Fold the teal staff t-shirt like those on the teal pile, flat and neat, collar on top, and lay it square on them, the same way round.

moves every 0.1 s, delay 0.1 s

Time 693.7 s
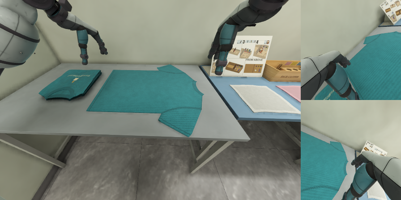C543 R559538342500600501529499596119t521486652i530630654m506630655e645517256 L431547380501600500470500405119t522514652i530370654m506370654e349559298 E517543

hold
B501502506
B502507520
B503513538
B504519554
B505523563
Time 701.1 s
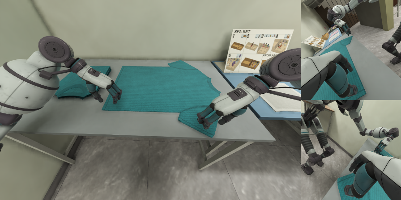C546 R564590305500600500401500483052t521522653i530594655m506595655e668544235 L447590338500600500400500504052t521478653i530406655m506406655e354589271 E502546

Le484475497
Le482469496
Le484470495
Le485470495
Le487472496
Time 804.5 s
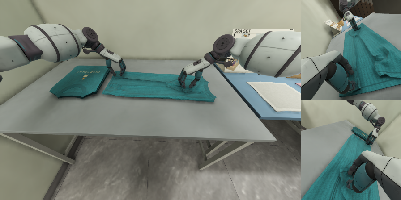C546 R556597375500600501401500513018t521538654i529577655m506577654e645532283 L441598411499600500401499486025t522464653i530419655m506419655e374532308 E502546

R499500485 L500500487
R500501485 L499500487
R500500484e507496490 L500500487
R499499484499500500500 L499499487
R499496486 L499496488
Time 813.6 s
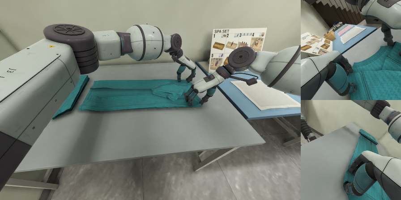C546 R562601344500600500400500496039t521528653i530588655m506587654e658535263 L559601395501600500400501496039t521471653i530412655m506412655e442531332 E502546

Lt500501500
L500503500
hold
R500503500m500501501 Lm500500499
Ri499500500 L500503500
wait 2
Rt500503500i500499500m500499500 Lt501498500i500502500
Rt500506500i500495500m500495500 Lt501495500i500506500m500504501
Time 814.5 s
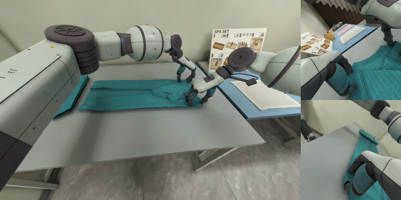C546 R562601344499600500400499496038t521528653i529587654m506587654e658535263 L559602396500600500400500496039t521471653i530413655m506412654e442531332 E502546

Rt500506500
Rt500505500i500495500m500495500 Lt500495500i500506500m500504501
Rt500505500i500495500m500495500 L501504501t500495500i500506500m500505500
R501504501t500505500i500495500m500495500 Lt500495500i500506500m500506500
Rt500505500i500495500m500495500 L500503500t500495500i500506500m500506500
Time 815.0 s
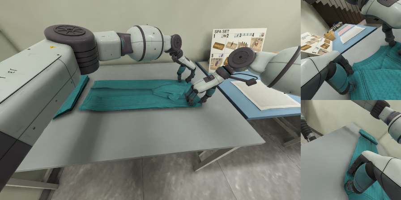C546 R561601344499600500400499496023t521537654i529581655m506580654e658535263 L559602396500600500400500496026t521466654i530422655m506419655e443531332 E502546

R501503500t500505500i500495500m500495500 L500503500t500494500i500506500m500505500
Rt500505500i500495500m500495500 Lt500494500i500506500m500505500
Rt500506500i500494500m500495500 L501504501t500493500i500507500m500505500
Rt500506500i501494500m500495500 Lt500493499i500507499m500505500
Rt500507500i501493500m500495500 Lt500492499i500508499m500505500
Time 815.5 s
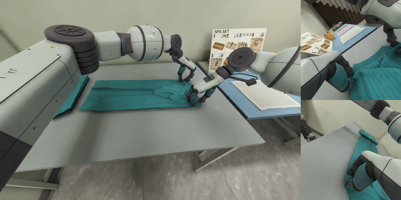C546 R561601344499600500400499496011t521543654i529574655m506573655e658535263 L559601396500600500400500496012t521461654i530430656m506427655e442531332 E502546

R501504501t500508499i500493499m500494500 L500503501t500497499i500508499m500506500
Rt500504499i500496499m500494500 Li500507499m500506500
Rm500494500 L500504501m500506499
R501503500t501502499i500498499m500496499 Lm500507499
Rt502512497i500493498m501497498 Lt500496499m500502499
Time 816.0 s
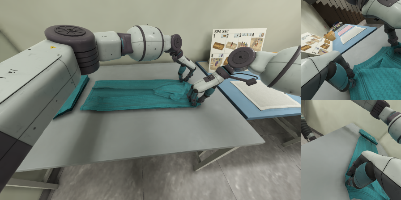C546 R561601344500600500400500496003t520545654i530571655m505567656e658535263 L559601396501600500400501496005t521460654i530436655m506434655e442531332 E502546

Rt502519494i499489496m501495497 Lt501488497i499508497m500503498
R501503501t503524492i499486495m501494497 Lt502481494i499512495m501505497
Rm500494497 Lt502477493i499515494m501507497
hold
hold
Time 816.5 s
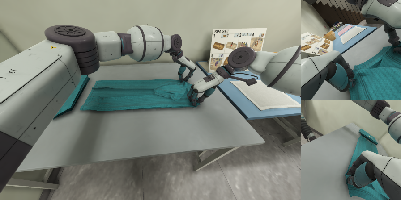C546 R562601344500600500400500496000t521550653i530569655m506566655e658535263 L559601396501600500400501496002t521458653i530437655m506435655e442531332 E502546

Lt502478493
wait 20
R502502500 L501502500500500501500
R504501500499499499500 L503501500
R505499501 L505499501
R505498501 L505498501
